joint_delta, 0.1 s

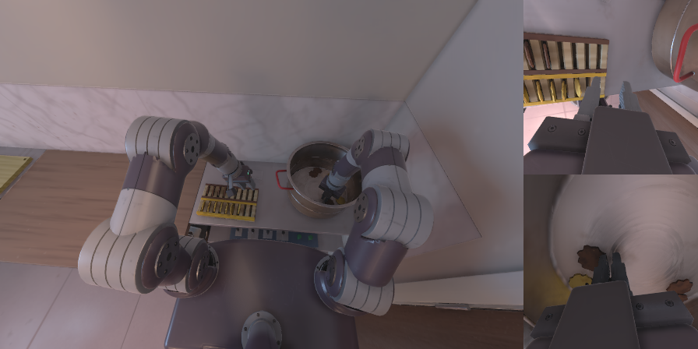R joints 11 35 47 79 0 19 -155, 429 -260 821, 0 0 -100, 58 82 0, 8. L joints -4 -4 62 92 42 30 -39, 384 93 954, 8 -34 -94, -11 -94 33, 32. Torso joints 748. Base. Camera 11 6 1611, 55 5 -83, 9 -100 0

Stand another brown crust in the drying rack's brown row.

R489504494492507508504501 L527491494443586609422504 B500500500
